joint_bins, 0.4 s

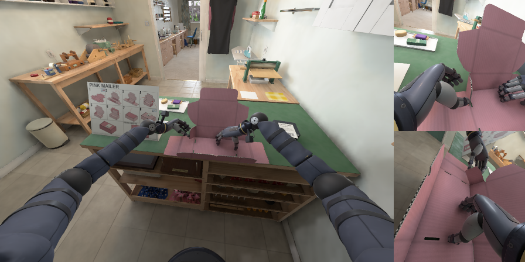R joints 54 32 -50 75 80 -69 -41, 610 -140 16, 2 1 -100, 37 93 1, 79, tips 14 -2 124, 19 92 125, 3 91 125, -13 93 122, -27 93 108. L joints 53 32 -56 73 81 -35 37, 678 75 57, -1 -79 -61, -100 1 1, 42, tips 16 -13 126, 21 -69 126, 4 -69 125, -12 -70 121, -28 -72 110. Torso joints 681. Base. Head 2 42. Camera 127 5 550, 75 2 -67, 3 -100 0

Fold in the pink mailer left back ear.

128 129 128 130 128 128 129 169 129 131 128 128 126 128 128 127 129 128 128 128 128 128 128 120 118 132 128 130 141 128 44 128 122 126 128 134 127 128 132 127 128 132 128 128 132 128 128 128 128 128 128 128
